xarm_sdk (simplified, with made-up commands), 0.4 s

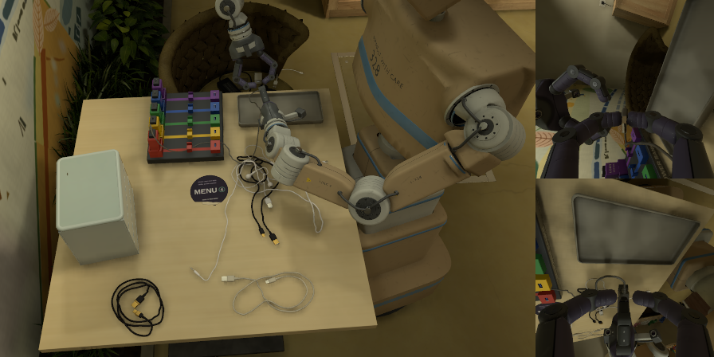R 352 -221 125, -19 46 -87, -96 8 25, 17, tips 0 -17 130, 0 17 131. L 350 -197 112, -14 -96 -22, -19 25 -95, 2, tips 0 10 129, 0 -9 131. Base. Camera 685 730 1124, -20 -53 -82, -94 34 1
right.set_servo_cartesian([351.5, -221.2, 124.8, 163.8, 25.1, -101.5])
right.set_gripper_position(115)
right.move_thumb(0.0, -17.1, 129.7)
right.move_index(0.0, 16.6, 130.6)
left.set_servo_cartesian([350.5, -196.6, 111.5, -103.3, -12.7, 174.8])
left.set_gripper_position(14)
left.move_thumb(0.0, 9.7, 129.3)
left.move_index(0.0, -9.1, 130.9)
base.move(0.0, 0.0, 0.0)

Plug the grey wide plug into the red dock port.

right.set_servo_cartesian([352.1, -221.0, 124.3, 163.7, 25.1, -101.5])
right.set_gripper_position(241)
right.move_thumb(0.0, -31.1, 141.7)
right.move_index(0.0, 30.5, 141.6)
left.set_servo_cartesian([350.5, -196.7, 111.5, -103.3, -12.7, 174.8])
left.set_gripper_position(0)
left.move_thumb(0.0, -10.3, 112.5)
left.move_index(0.0, 23.4, 100.2)
base.move(0.0, -0.1, 0.0)
